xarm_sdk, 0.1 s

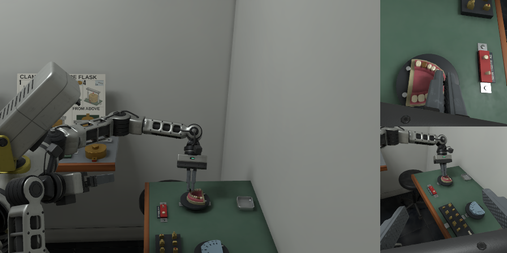R 296 -68 366, 36 85 -39, 90 -20 38, 110. L 502 371 75, 5 -63 -77, -100 -8 0, 5. Camera 647 -926 975, -11 89 -44, 99 14 4
right.set_servo_cartesian([296.3, -68.3, 365.9, 135.2, -57.0, 117.2])
right.set_gripper_position(850)
left.set_servo_cartesian([501.6, 371.4, 74.6, 179.9, -39.2, -85.2])
left.set_gripper_position(36)

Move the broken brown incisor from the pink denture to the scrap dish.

right.set_servo_cartesian([296.4, -68.2, 365.9, 135.2, -57.0, 117.2])
left.set_servo_cartesian([513.9, 374.0, 85.7, 180.8, -39.5, -79.2])
left.set_gripper_position(2)
